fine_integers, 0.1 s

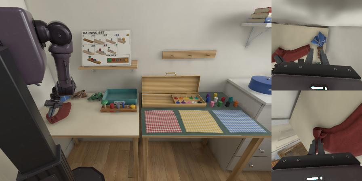R 358 0 849, -23 50 -84, 35 -76 -55, 6. L 546 23 1059, 43 -26 -87, 75 -44 50, 22. Base. Camera -652 -230 1482, 77 -42 -48, -48 -87 -2
35819,-3,84878,-25123,-5548,1624,577,54628,2344,105942,23134,13212,3505,2176,0,0,0

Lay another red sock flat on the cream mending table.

36200,-761,84248,-23638,-5486,2121,0,54626,2341,105934,23139,13213,3507,2176,-2,1,5
